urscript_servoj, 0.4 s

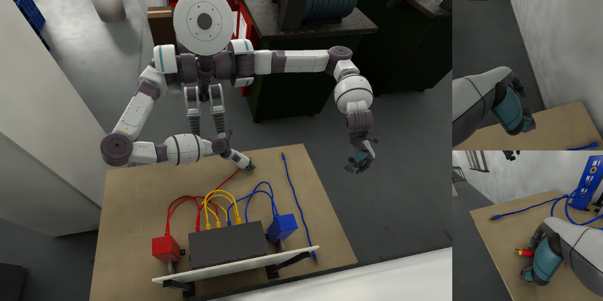R joints 117 30 -114 129 -151 39 -76, 475 165 1, -28 41 -87, 83 56 0, 15, tips 24 33 133, 26 83 135, 9 54 93. L joints 147 80 -112 103 -108 78 -51, 735 573 220, 48 -37 -80, 0 -91 42, 16, tips 24 -33 133, 25 -84 135, 9 -54 93. Torso joints 390. Base. Camera 1073 -98 1069, -54 13 -83, 19 98 3
servoj([2.0414, 0.5182, -1.9927, 2.2489, -2.6295, 0.6890, -1.3322]) # right
rq_move(222) # right
set_thumb([0.024, 0.033, 0.133]) # right
set_index([0.026, 0.083, 0.135]) # right
set_middle([0.009, 0.054, 0.093]) # right
servoj([2.5657, 1.4028, -1.9533, 1.8016, -1.8806, 1.3573, -0.8913]) # left
rq_move(221) # left
set_thumb([0.024, -0.033, 0.133]) # left
set_index([0.025, -0.084, 0.135]) # left
set_middle([0.009, -0.054, 0.093]) # left
set_torso([0.390])
set_base([0.000, 0.000, 0.0000])

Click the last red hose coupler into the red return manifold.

servoj([2.0316, 0.5197, -1.9918, 2.2457, -2.6379, 0.6892, -1.3325]) # right
rq_move(221) # right
set_index([0.026, 0.084, 0.135]) # right
set_middle([0.009, 0.054, 0.092]) # right
servoj([2.5651, 1.4019, -1.9537, 1.8006, -1.8804, 1.3567, -0.8913]) # left
set_thumb([0.024, -0.032, 0.133]) # left
set_index([0.026, -0.084, 0.135]) # left
set_middle([0.009, -0.054, 0.092]) # left
set_base([0.000, 0.000, 0.0003])
